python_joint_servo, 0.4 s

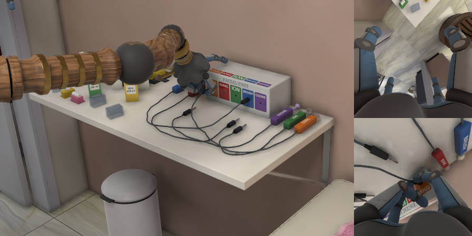R joints 23 83 -97 60 66 -57 45, 1001 -161 932, 50 0 -86, 86 0 50, 85, tips 0 35 122, 11 1 172, 0 139 161, -11 2 173. L joints 71 107 -82 87 -73 99 -72, 663 543 1244, 0 0 -100, 0 -100 0, 195, tips 0 110 179, 110 0 179, 0 -110 179, -110 0 179. Torso joints 338. Base. Camera -385 -1433 1783, 62 64 -45, 69 -72 -7
right.servo_j([0.402, 1.446, -1.702, 1.040, 1.156, -0.988, 0.791])
right.gripper.move(0.085)
right.move_thumb(0.000, 0.035, 0.122)
right.move_index(0.011, 0.001, 0.172)
right.move_middle(0.000, 0.139, 0.161)
right.move_ring(-0.011, 0.002, 0.173)
left.servo_j([1.241, 1.873, -1.423, 1.513, -1.276, 1.725, -1.253])
left.gripper.move(0.195)
left.move_thumb(0.000, 0.110, 0.179)
left.move_index(0.110, 0.000, 0.179)
left.move_middle(0.000, -0.110, 0.179)
left.move_ring(-0.110, 0.000, 0.179)
torso.move(0.338)
base.move(0.000, 0.000, 0.000)

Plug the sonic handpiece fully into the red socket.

right.servo_j([0.404, 1.446, -1.702, 1.044, 1.157, -0.990, 0.792])
right.move_index(0.024, 0.000, 0.176)
right.move_middle(0.000, 0.140, 0.160)
right.move_ring(-0.025, 0.000, 0.177)
left.servo_j([1.239, 1.872, -1.424, 1.511, -1.276, 1.726, -1.254])
